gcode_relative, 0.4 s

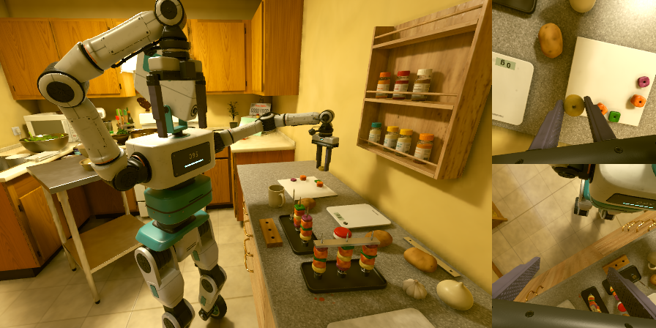R 323 -185 1383, 0 0 -100, 0 100 0, 128. L 524 522 1079, 1 1 -100, -90 43 0, 39. Base. Camera 779 -590 1487, -51 79 -33, 84 54 -2

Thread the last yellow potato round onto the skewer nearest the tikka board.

T2 G91 G1 X-10.5 Y-89.0 Z27.4 A0.1 B0.4 C-7.0 S37.2
